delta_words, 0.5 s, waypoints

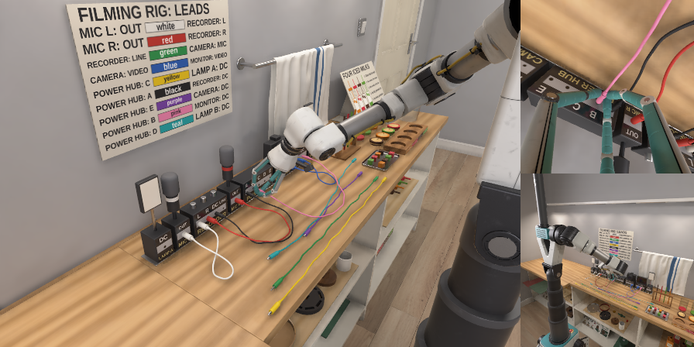R -4 556 948, -41 86 31, -60 0 -80, 4, tips 0 -17 199, 4 1 201, -3 1 201. Base. Camera 600, 0 46 89, 100 0 0

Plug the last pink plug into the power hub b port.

R left 8 up 2 away 6 tipaway 0 open 53t500531487i457477472m543476471 B500500500
